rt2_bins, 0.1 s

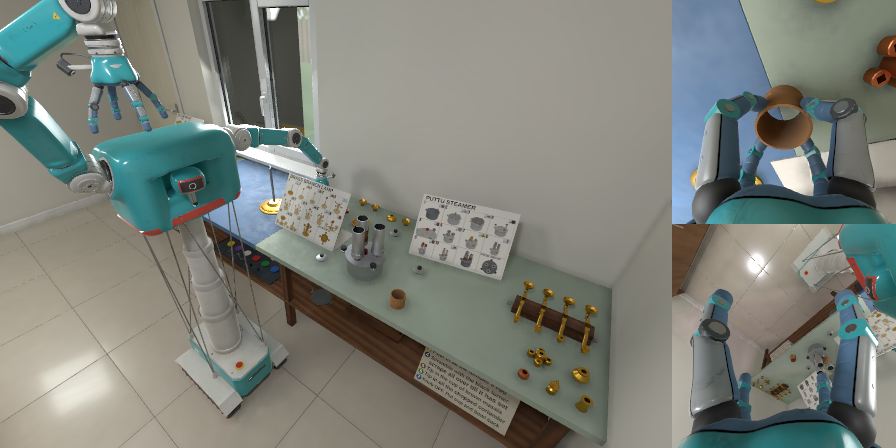R 364 -209 787, 0 0 -100, 0 100 0, 126, tips 0 -73 123, 72 0 123, 0 72 123, -72 0 123. L 40 801 69, 0 1 -100, 88 48 0, 52, tips 0 32 122, 33 0 122, 0 -34 123, -33 0 123. Base. Camera 1148 -481 970, -51 66 -55, 79 61 0

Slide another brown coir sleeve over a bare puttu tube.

0 128 128 128 128 128 128 0 128 128 128 128 128 128 128 128 128 128 128 128 128 128 133 128 128 128 179 128 128 128 128 128 128 128 128 128 128 128 128 128 128 128
